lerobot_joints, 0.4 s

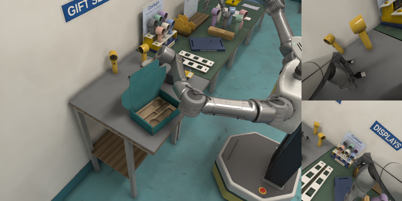R joints 109 68 -60 104 90 -97 61, 618 -211 312, 0 0 -100, 100 0 0, 104, tips 9 -10 133, 25 112 135, 7 113 135, -11 113 131. L joints 87 57 -76 92 65 -71 66, 787 237 38, 0 0 -100, -99 -13 0, 0, tips 18 -43 122, 19 -60 123, 7 -48 70, -11 -45 63. Torso joints 446. Base. Camera 148 1149 963, 40 -58 -71, -82 -57 0
{"right_j1.pos": 109.0, "right_j2.pos": 67.8, "right_j3.pos": -59.7, "right_j4.pos": 103.9, "right_j5.pos": 90.4, "right_j6.pos": -97.0, "right_j7.pos": 61.1, "right_grip.pos": 100, "right_thumb_x.pos": 8.8, "right_thumb_y.pos": -10.0, "right_thumb_z.pos": 133.1, "right_index_x.pos": 24.9, "right_index_y.pos": 112.2, "right_index_z.pos": 134.9, "right_middle_x.pos": 6.5, "right_middle_y.pos": 112.7, "right_middle_z.pos": 135.3, "right_ring_x.pos": -11.4, "right_ring_y.pos": 113.1, "right_ring_z.pos": 131.3, "left_j1.pos": 87.3, "left_j2.pos": 57.4, "left_j3.pos": -76.1, "left_j4.pos": 92.0, "left_j5.pos": 65.5, "left_j6.pos": -71.3, "left_j7.pos": 65.7, "left_grip.pos": 0, "left_thumb_x.pos": 18.3, "left_thumb_y.pos": -42.7, "left_thumb_z.pos": 122.4, "left_index_x.pos": 19.3, "left_index_y.pos": -60.1, "left_index_z.pos": 123.1, "left_middle_x.pos": 7.3, "left_middle_y.pos": -47.8, "left_middle_z.pos": 70.2, "left_ring_x.pos": -10.7, "left_ring_y.pos": -45.3, "left_ring_z.pos": 62.6, "t1.pos": 446.2, "forward.pos": 0.0, "left.pos": 0.0, "turn_left.pos": 0.0}

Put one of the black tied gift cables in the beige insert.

{"right_j1.pos": 109.1, "right_j2.pos": 67.8, "right_j3.pos": -59.7, "right_j4.pos": 103.8, "right_j5.pos": 90.4, "right_j6.pos": -97.0, "right_j7.pos": 61.1, "right_grip.pos": 100, "right_thumb_x.pos": 8.8, "right_thumb_y.pos": -9.9, "right_thumb_z.pos": 133.1, "right_index_x.pos": 24.9, "right_index_y.pos": 112.2, "right_index_z.pos": 134.9, "right_middle_x.pos": 6.5, "right_middle_y.pos": 112.7, "right_middle_z.pos": 135.4, "right_ring_x.pos": -11.4, "right_ring_y.pos": 113.0, "right_ring_z.pos": 131.4, "left_j1.pos": 92.4, "left_j2.pos": 62.2, "left_j3.pos": -73.1, "left_j4.pos": 101.2, "left_j5.pos": 74.5, "left_j6.pos": -78.4, "left_j7.pos": 63.4, "left_grip.pos": 1, "left_thumb_x.pos": 18.3, "left_thumb_y.pos": -47.6, "left_thumb_z.pos": 120.3, "left_index_x.pos": 19.5, "left_index_y.pos": -57.5, "left_index_z.pos": 121.9, "left_middle_x.pos": 7.3, "left_middle_y.pos": -47.8, "left_middle_z.pos": 71.1, "left_ring_x.pos": -10.7, "left_ring_y.pos": -45.3, "left_ring_z.pos": 63.6, "t1.pos": 445.4, "forward.pos": 0.0, "left.pos": -0.2, "turn_left.pos": 0.0}
